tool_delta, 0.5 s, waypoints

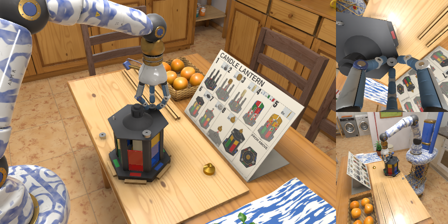R -36 552 757, -1 100 -2, 82 2 57, 28, tips 0 -22 147, 19 11 147, -19 11 147. Base. Camera 763, 2 61 79, 100 -3 0

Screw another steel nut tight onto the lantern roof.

R502498507500500500479t500512496i486492494m514492493 B500500500
